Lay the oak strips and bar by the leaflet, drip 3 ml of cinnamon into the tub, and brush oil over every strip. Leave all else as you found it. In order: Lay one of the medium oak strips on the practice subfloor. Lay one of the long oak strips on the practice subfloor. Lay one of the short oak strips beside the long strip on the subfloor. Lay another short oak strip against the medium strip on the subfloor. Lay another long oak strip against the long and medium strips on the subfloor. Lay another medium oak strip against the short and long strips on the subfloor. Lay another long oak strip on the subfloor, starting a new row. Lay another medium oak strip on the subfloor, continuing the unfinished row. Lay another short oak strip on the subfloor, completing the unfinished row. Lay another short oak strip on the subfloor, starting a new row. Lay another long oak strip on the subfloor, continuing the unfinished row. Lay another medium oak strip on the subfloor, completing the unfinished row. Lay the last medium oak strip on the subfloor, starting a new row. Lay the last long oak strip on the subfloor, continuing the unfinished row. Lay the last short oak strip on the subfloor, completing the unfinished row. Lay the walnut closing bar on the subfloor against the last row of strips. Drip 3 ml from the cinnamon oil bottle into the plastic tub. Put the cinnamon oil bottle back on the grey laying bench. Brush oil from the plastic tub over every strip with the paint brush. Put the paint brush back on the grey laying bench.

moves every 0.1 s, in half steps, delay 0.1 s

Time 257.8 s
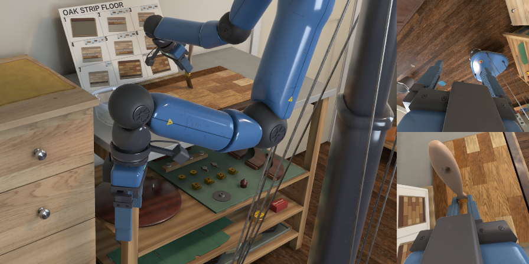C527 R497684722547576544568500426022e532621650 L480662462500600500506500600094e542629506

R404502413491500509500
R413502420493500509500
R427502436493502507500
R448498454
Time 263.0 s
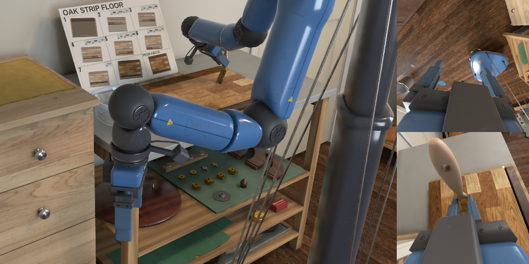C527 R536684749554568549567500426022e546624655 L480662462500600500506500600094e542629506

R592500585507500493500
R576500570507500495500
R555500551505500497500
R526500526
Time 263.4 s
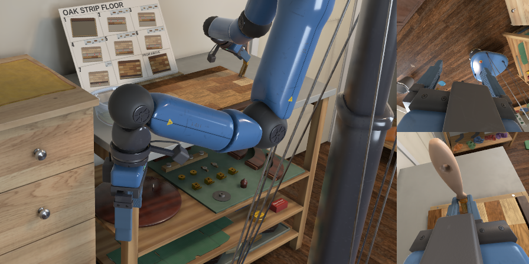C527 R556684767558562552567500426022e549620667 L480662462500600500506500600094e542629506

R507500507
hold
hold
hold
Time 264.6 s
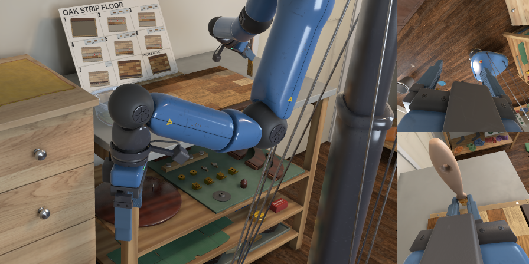C527 R559684771558562553567500426022e550618669 L480662462500600500506500600094e542629506

R454500459497500504500
R434498439495500505500
R420498427493500505500
R407500417493500507500
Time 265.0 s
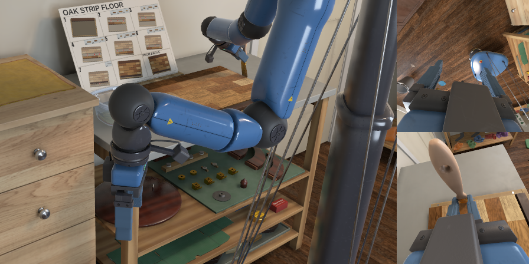C527 R550684762557564552567500426022e548622663 L480662462500600500506500600094e542629506

R402502410493500509500
R400504410493500509500
R400504410491500509500
R400502410491502509500
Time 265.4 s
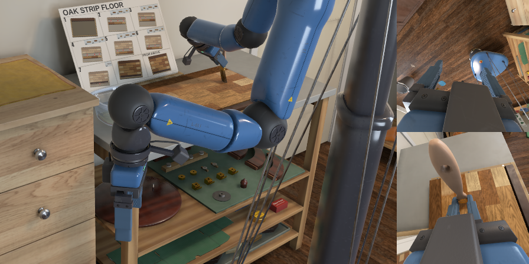C527 R529684743553569549568501427022e545625652 L480662462500600500506500600094e542629506

R398502410491502509500
R398502410491500509500
R399502408491500509500
R398502410491500509500
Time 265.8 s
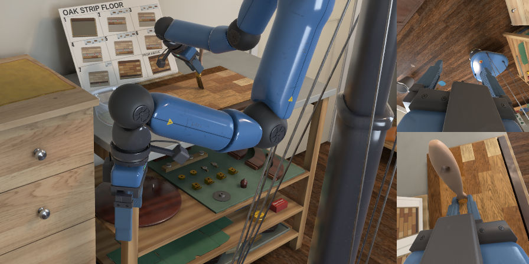C527 R507684723549575545568500426022e539625647 L480662462500600500506500600094e542629506

R398502410491500509500
R402502414492502511500
R411502422493502509500
R429502437493500507500
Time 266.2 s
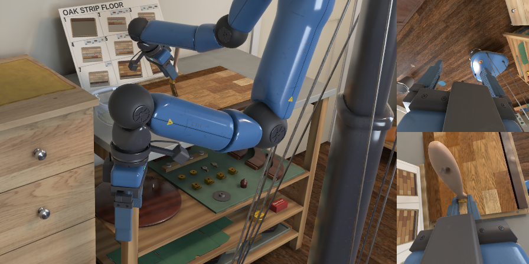C527 R485684703544580541568501426022e529622643 L480662462500600500506500600094e542629506

R446498453495500505500
R473474476
R494442497499500504500
R502418502
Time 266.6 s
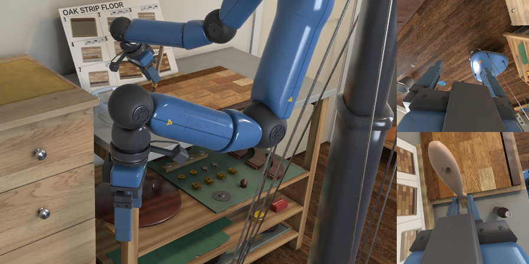C527 R473681692542582538567500426022e523619642 L480662462500600500506500600094e542629506

R495408495500498502500
R460428472495492505500
R423458446489486508500
R403484433484482510500
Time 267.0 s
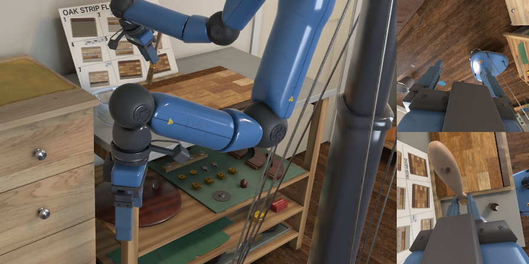C527 R470664689537585538570502428022e523619640 L480662462500600500506500600094e542629506

R403508431484482512500
R427544446488486510500
R455576467491490507500
R480592485
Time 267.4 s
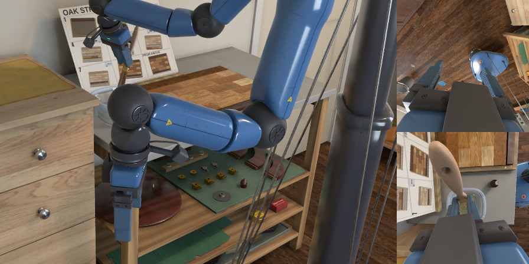C527 R450667675526591533578500437022e513614638 L480662462500600500506500600094e542629506

R494594497
R500580502
R500560502
R502534500
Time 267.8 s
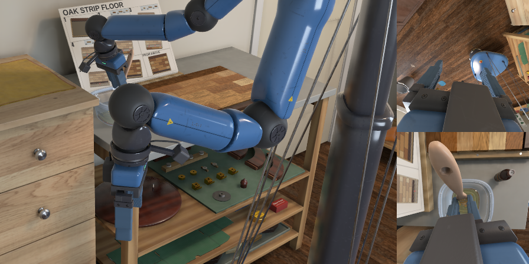C527 R448686673525592531579499439022e508610638 L480662462500600500506500600094e542629506

hold
hold
hold
hold
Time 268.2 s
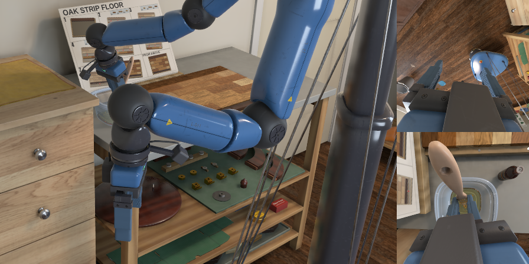C527 R448690673524592531579500439022e507609639 L480662462500600500506500600094e542629506

hold
R500470500
R500438500
R500416500
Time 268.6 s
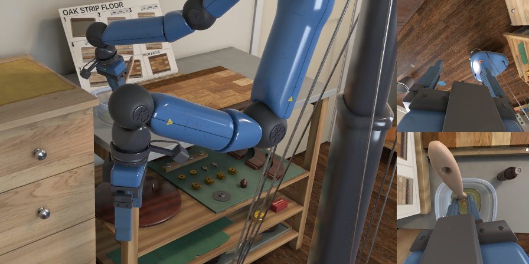C527 R448688673524592531579500439022e508610638 L480662462500600500506500600094e542629506

R506404501
R528408512504504499500
R555422527510510498500
R584454543515516494500
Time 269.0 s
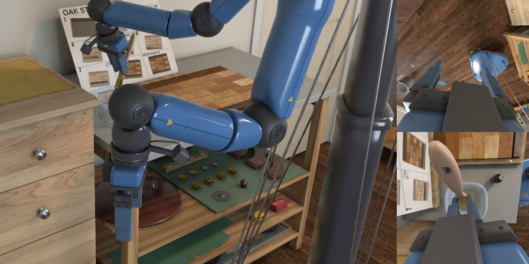C527 R450668674524592532579501438022e514614637 L480662462500600500506500600094e542629506

R605486553517518493500
R609516553518518491500
R596538545516518490500
R559568525508512489500
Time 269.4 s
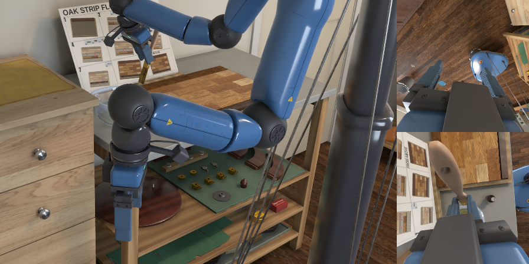C527 R470664685532586539571506430022e527622638 L480662462500600500506500600094e542629506

R521590507500504490500
R502582498495500491500
R502560500495500495500
R521530519499500496500
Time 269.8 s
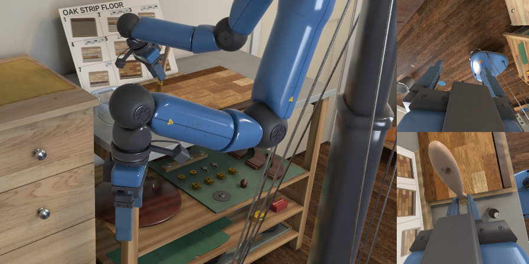C527 R478680688541583539567502426022e529623638 L480662462500600500506500600094e542629506

R547508539503500496500
R566498557505500497500
R577496566505500495500
R586498576507500493500
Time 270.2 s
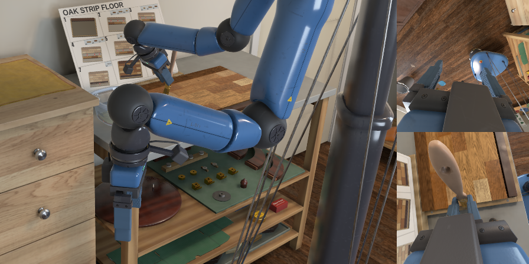C527 R487684696543581539567500426022e533624640 L480662462500600500506500600094e542629506

R594500585507498491500
R600500590507498491500
R600500590509500491500
R602500590509500491500
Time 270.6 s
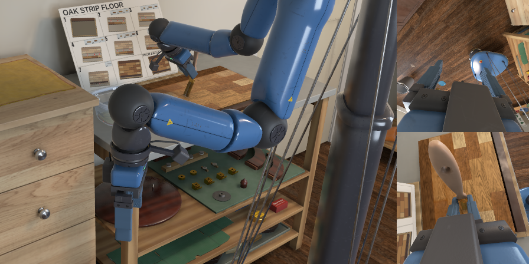C527 R507684714547577543568500426022e543627642 L480662462500600500506500600094e542629506

R601500592509500491500
R602500590507500491500
R600500590507500491500
R599500592509500491500
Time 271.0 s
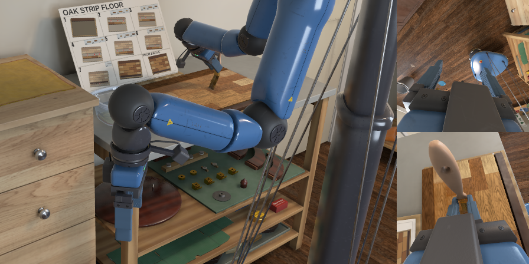C527 R529684734552571547567500426022e549627646 L480662462500600500506500600094e542629506

R599500592509498491500
R598500590507498491500
R594500585507500493500
R576500570507500495500
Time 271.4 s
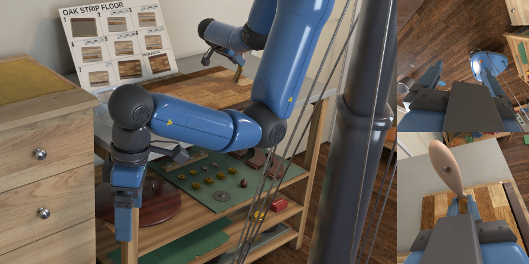C527 R551684754556565551567500426022e551625655 L480662462500600500506500600094e542629506

R553500551505500495500
R526500526
hold
R500498500
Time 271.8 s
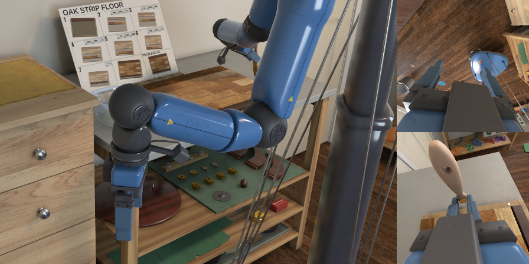C527 R564684766559561553567500426022e553622663 L480662462500600500506500600094e542629506

hold
hold
hold
hold
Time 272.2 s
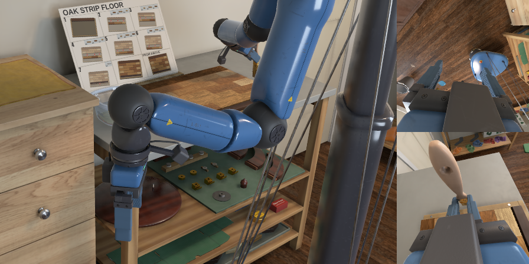C527 R564684766559561553567500426022e553622663 L480662462500600500506500600094e542629506

hold
R475500478498500502500
R450500456497500504500
R433498437495500505500
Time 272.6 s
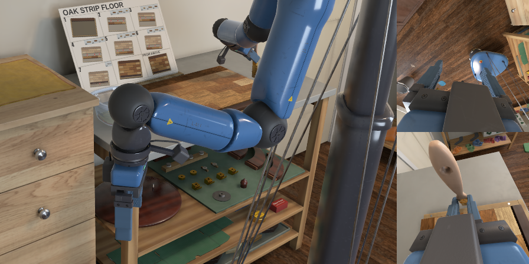C527 R562684764558562553567500426022e553623661 L480662462500600500506500600094e542629506

R420498427495500507500
R409500417493500507500
R404502411491500507500
R400502410491500509500
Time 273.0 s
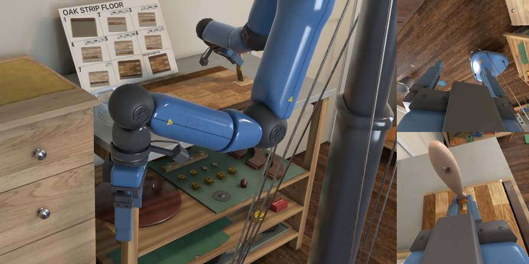C527 R544684748555566551568501426022e551626651 L480662462500600500506500600094e542629506

R398504410493500509500
R398504410493500509500
R401504408491502509500
R399502408491502509500
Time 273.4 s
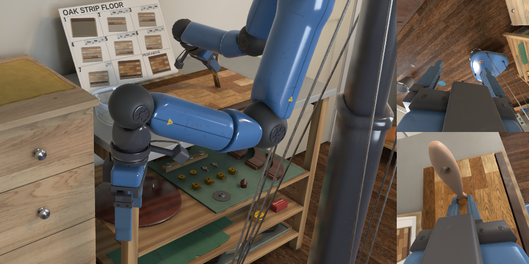C527 R522684728551572548568501427022e547628644 L480662462500600500506500600094e542629506

R398502410491500509500
R398502410491500509500
R398502410490500511500
R404502414491500509500
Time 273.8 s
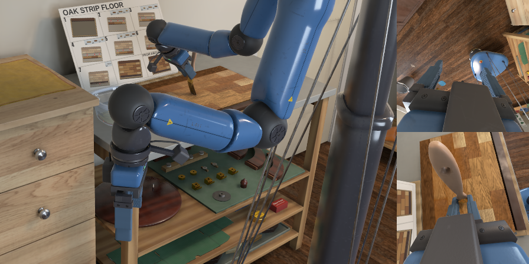C527 R500684708546577543568501426022e540626641 L480662462500600500506500600094e542629506

R411502422491502509500
R427502436493502507500
R446498453495500505500
R473474476499500506500
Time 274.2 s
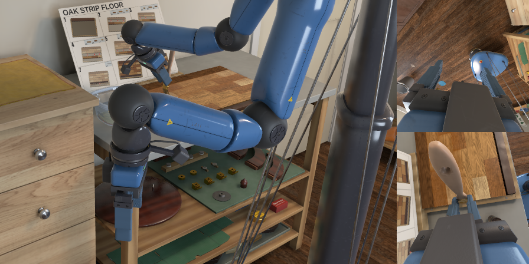C527 R481684690543582539567500426022e530623639 L480662462500600500506500600094e542629506

R492444497503500509500
R499418504505500509500
R490404500503498509500
R452428481497492508500
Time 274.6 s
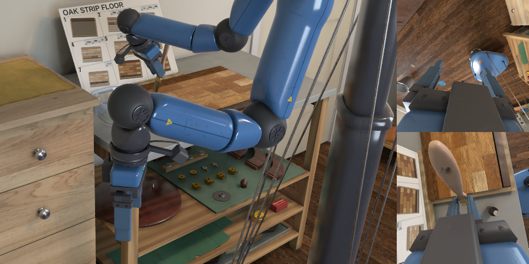C527 R477673688537584540568505426022e531624638 L480662462500600500506500600094e542629506

R411460460489484506500
R390486449483482505500
R391506447481482505500
R415540459485486506500
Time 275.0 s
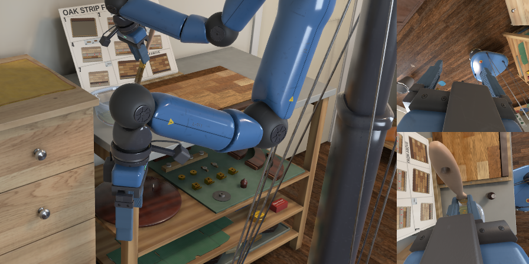C527 R461662680529588537574504433022e521619637 L480662462500600500506500600094e542629506

R445574473489490504500
R476592488493494503500
R494594497
R500582500
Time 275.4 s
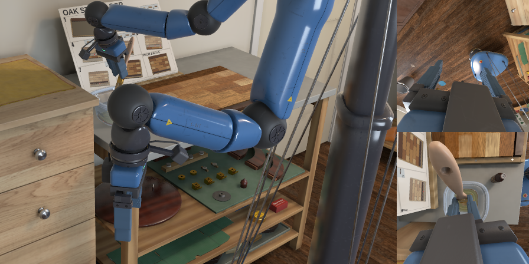C527 R448676673525592532579499439022e510612638 L480662462500600500506500600094e542629506

R500564500
R500534500
hold
hold
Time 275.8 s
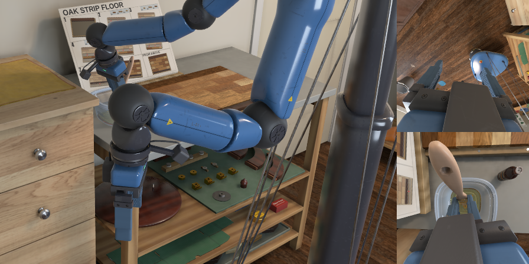C527 R448690673524592531579500439022e507609638 L480662462500600500506500600094e542629506

hold
hold
R500470500
R500436500
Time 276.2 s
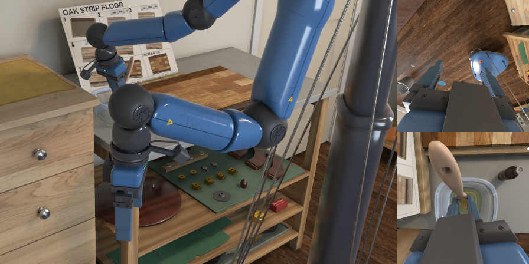C527 R448690673524592531579500439022e507609638 L480662462500600500506500600094e542629506

R500414500
R508404501
R535408509506506499500
R566426520512512498500
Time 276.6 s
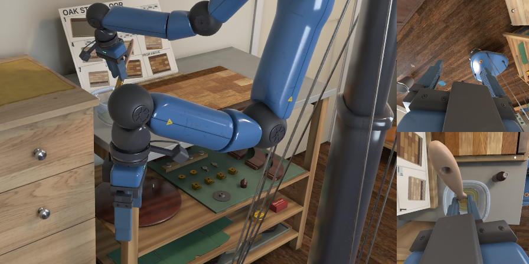C527 R448673673523592531580501439022e512613637 L480662462500600500506500600094e542629506

R596458531516516498500
R616486538521518497500
R620514537519518495500
R607538530515516492500
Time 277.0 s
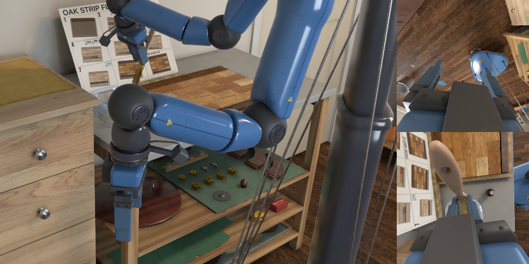C527 R467662679527588539573508432022e528622636 L480662462500600500506500600094e542629506

R566570516506510487500
R526592502496504485500
R505582497492502487500
R502560500493500491500
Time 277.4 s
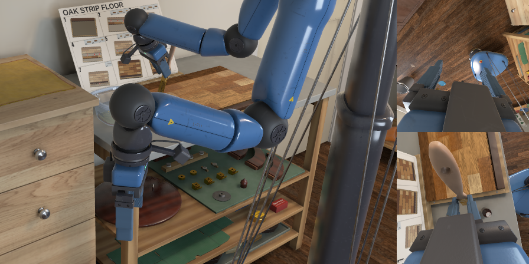C527 R482676683537583541568506426022e536626635 L481662462500600500506500600094e542629506

R522530517497500493500
R547506539501500496500
R566496557505500497500
R577496566507500495500
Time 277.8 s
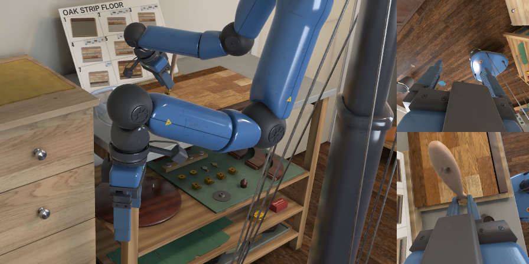C527 R487685688543582538567500426022e536626637 L480662462500600500506500600094e542629506

R585498578507500493500
R594500585507500491500
R600502590507500491500
R600502590509498491500
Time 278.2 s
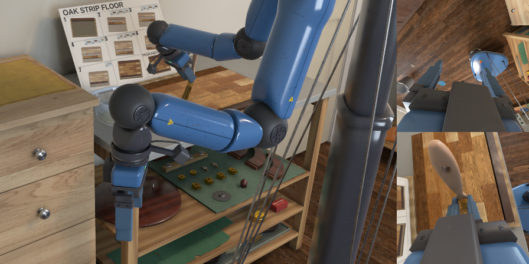C527 R506684704546578542567500426022e546628638 L480662462500600500506500600094e542629506

R600500590509498491500
R602500590507500491500
R602500590509500491500
R600498590509500491500
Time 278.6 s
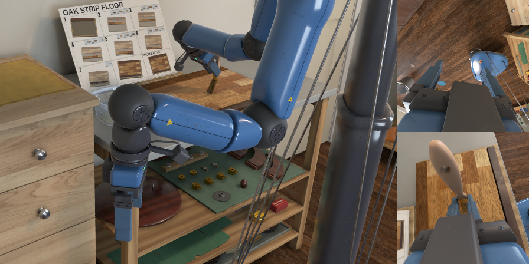C527 R528684725551573546567500426022e552629640 L480662462500600500506500600094e542629506

R599500592507500491500
R599500592507500491500
R598500590509498491500
R594500585507498491500
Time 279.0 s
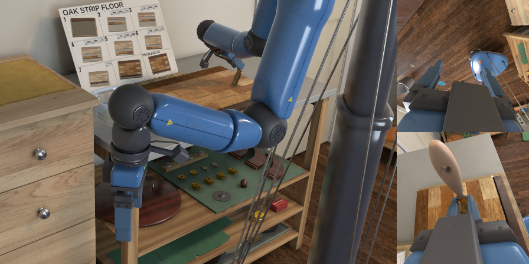C527 R550684745555567550567500426022e554628647 L480662462500600500506500600094e542629506

R576500570507500493500
R555500551
R528500527502500498500
hold
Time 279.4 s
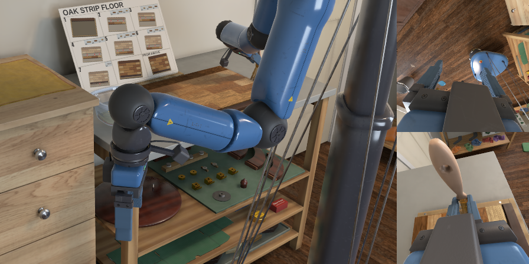C527 R567684760558562553567500426022e556625656 L480662462500600500506500600094e542629506

hold
hold
hold
hold
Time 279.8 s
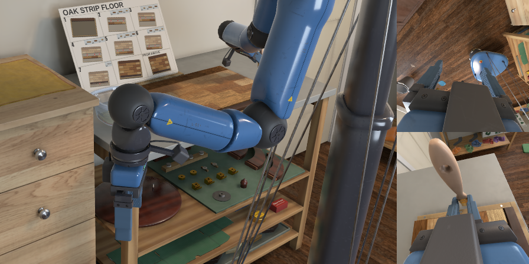C527 R568684761558561553567500426022e556625657 L480662462500600500506500600094e542629506

hold
R477500480498500502500
R450500456497500504500
R431500437495500505500
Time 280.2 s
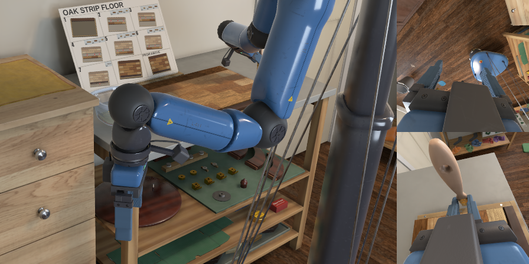C527 R566684760558562553567500426022e556626655 L480662462500600500506500600094e542629506

R420498427495500505500
R409500417493500507500
R402502410491500509500
R400502410491500509500
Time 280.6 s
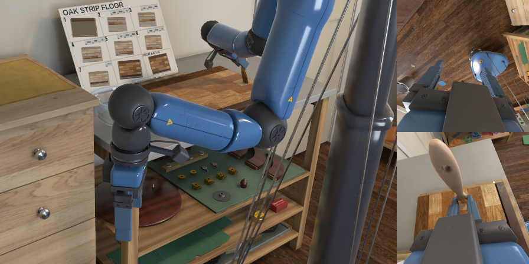C527 R549684744555566551568500426022e554628646 L480662462500600500506500600094e542629506

R400504410491500509500
R401504408491500509500
R399502408491500509500
R398502410491502509500
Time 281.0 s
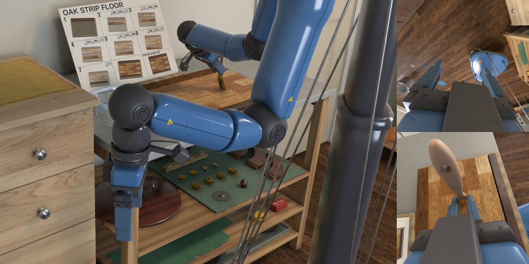C527 R527684723551572547568500427022e552629639 L480662462500600500506500600094e542629506

R398504410491502509500
R398504410490500511500
R398502410490500511500
R402502414491500509500
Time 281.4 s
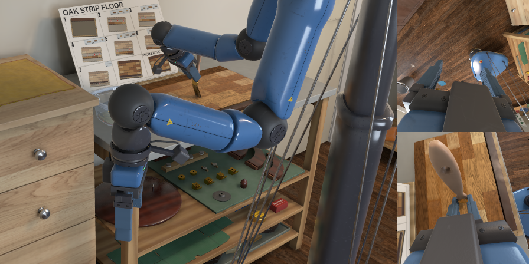C527 R504684703546577543568500426022e545628637 L480662462500600500506500600094e542629506

R409502419493500509500
R427502434493500507500
R448498454495502505500
R473474478499500508500
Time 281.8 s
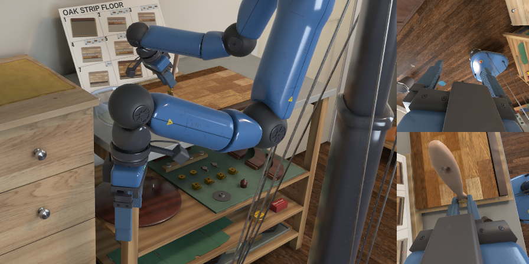C527 R485684686542582539568500427022e535625636 L480662462500600500506500600094e542629506

R492444499504500511500
R495416505508500513500
R486404502506498513500
R445428488497492510500
